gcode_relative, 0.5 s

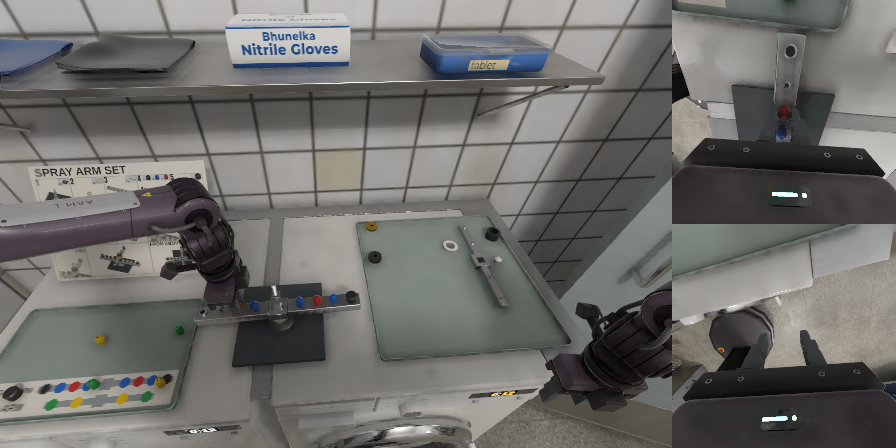R 369 -369 80, 0 0 -100, 4 -100 0, 46. L 479 269 89, 1 -4 -100, 98 20 0, 17. Base. Camera 141 15 676, 72 8 -69, 11 -99 0

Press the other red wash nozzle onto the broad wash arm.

T2 G91 G1 X-0.4 Y5.5 Z-0.2 A-0.4 B0.2 C0.9 S0.1
M100 (base) 0.2 -0.2 0.0
